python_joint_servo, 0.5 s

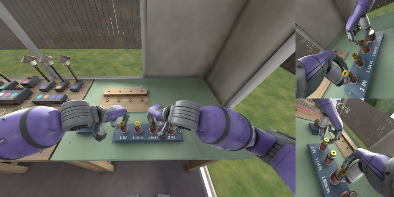R joints 62 41 -63 135 30 -80 44, 378 -32 100, 1 1 -100, 82 57 1, 18, tips 15 30 124, 24 63 125, 6 63 125, -10 42 56. L joints 60 62 -60 138 40 -64 38, 376 123 99, 0 -1 -100, -82 57 -1, 18, tips 15 -30 124, 24 -63 125, 6 -64 125, -10 -40 64. Torso joints 463. Base. Head 0 48. Camera 150 0 529, 67 0 -74, 0 -100 0
right.servo_j([1.081, 0.711, -1.104, 2.356, 0.530, -1.396, 0.759])
right.gripper.move(0.018)
right.move_thumb(0.015, 0.030, 0.124)
right.move_index(0.024, 0.063, 0.125)
right.move_middle(0.006, 0.063, 0.125)
right.move_ring(-0.010, 0.042, 0.056)
left.servo_j([1.051, 1.077, -1.052, 2.407, 0.694, -1.116, 0.671])
left.gripper.move(0.018)
left.move_thumb(0.015, -0.030, 0.124)
left.move_index(0.024, -0.063, 0.125)
left.move_middle(0.006, -0.064, 0.125)
left.move_ring(-0.010, -0.040, 0.064)
torso.move(0.463)
base.move(0.000, 0.000, 0.000)
head.move(-0.001, 0.837)

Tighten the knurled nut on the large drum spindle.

right.servo_j([1.197, 0.795, -1.141, 2.242, 0.925, -1.128, 0.230])
right.gripper.move(0.019)
right.move_thumb(0.015, 0.029, 0.124)
right.move_index(0.023, 0.065, 0.125)
right.move_middle(0.006, 0.064, 0.125)
left.servo_j([1.257, 1.132, -1.212, 2.262, 1.158, -0.887, 0.020])
left.gripper.move(0.001)
left.move_thumb(0.017, -0.049, 0.118)
left.move_index(0.022, -0.055, 0.123)
left.move_middle(0.005, -0.055, 0.121)
left.move_ring(-0.010, -0.040, 0.058)
